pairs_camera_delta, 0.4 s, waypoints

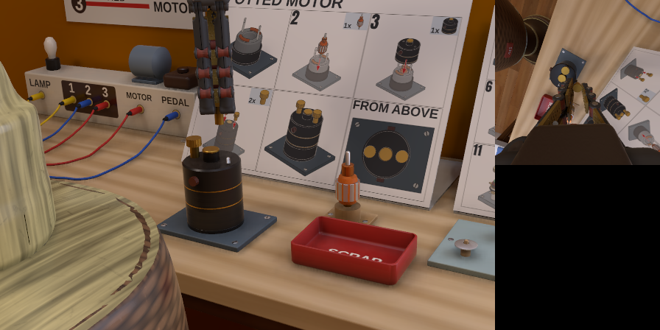R -39 -90 918, 5 94 34, 3 -35 94, 18. Camera 411, -5 -93 -36

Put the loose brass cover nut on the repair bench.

position x=-13 y=+2 z=+69 rotation rx=+2.9 ry=+50.3 rz=+19.2 grip=-4
